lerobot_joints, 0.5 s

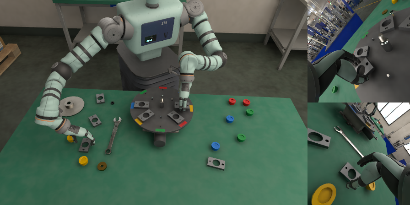R joints 11 65 10 74 129 -101 -44, 419 -524 34, 0 0 -100, 50 86 0, 61, tips 13 3 106, 17 76 106, 4 78 105. L joints 62 16 -46 104 66 -110 76, 480 -65 105, -1 1 -100, -85 52 1, 35, tips 13 -15 105, 17 -62 105, 3 -62 105. Torso joints 218. Base. Camera 1055 -495 822, -64 32 -70, 45 89 -1
{"right_j1.pos": 11.4, "right_j2.pos": 65.0, "right_j3.pos": 10.1, "right_j4.pos": 74.3, "right_j5.pos": 129.4, "right_j6.pos": -101.2, "right_j7.pos": -44.3, "right_grip.pos": 76, "right_thumb_x.pos": 12.8, "right_thumb_y.pos": 3.4, "right_thumb_z.pos": 105.5, "right_index_x.pos": 17.4, "right_index_y.pos": 75.8, "right_index_z.pos": 106.3, "right_middle_x.pos": 3.6, "right_middle_y.pos": 78.1, "right_middle_z.pos": 105.4, "left_j1.pos": 61.9, "left_j2.pos": 16.3, "left_j3.pos": -46.3, "left_j4.pos": 103.6, "left_j5.pos": 65.5, "left_j6.pos": -109.6, "left_j7.pos": 76.5, "left_grip.pos": 43, "left_thumb_x.pos": 13.0, "left_thumb_y.pos": -15.0, "left_thumb_z.pos": 104.6, "left_index_x.pos": 17.5, "left_index_y.pos": -61.9, "left_index_z.pos": 105.1, "left_middle_x.pos": 3.4, "left_middle_y.pos": -62.5, "left_middle_z.pos": 104.9, "t1.pos": 217.6, "forward.pos": 0.0, "left.pos": 0.0, "turn_left.pos": 0.0}

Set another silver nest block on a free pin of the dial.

{"right_j1.pos": 11.5, "right_j2.pos": 65.0, "right_j3.pos": 10.0, "right_j4.pos": 74.2, "right_j5.pos": 129.4, "right_j6.pos": -101.2, "right_j7.pos": -44.3, "right_grip.pos": 66, "right_thumb_x.pos": 12.9, "right_thumb_y.pos": 7.0, "right_thumb_z.pos": 104.7, "right_index_x.pos": 17.4, "right_index_y.pos": 71.1, "right_index_z.pos": 105.3, "right_middle_x.pos": 3.6, "right_middle_y.pos": 71.9, "right_middle_z.pos": 105.4, "left_j1.pos": 60.9, "left_j2.pos": 16.3, "left_j3.pos": -46.9, "left_j4.pos": 103.0, "left_j5.pos": 63.8, "left_j6.pos": -107.8, "left_j7.pos": 75.4, "left_grip.pos": 25, "left_thumb_x.pos": 13.9, "left_thumb_y.pos": -35.4, "left_thumb_z.pos": 99.7, "left_index_x.pos": 17.1, "left_index_y.pos": -47.3, "left_index_z.pos": 101.5, "left_middle_x.pos": 3.6, "left_middle_y.pos": -55.2, "left_middle_z.pos": 103.1, "t1.pos": 217.5, "forward.pos": 0.0, "left.pos": 0.0, "turn_left.pos": 0.0}
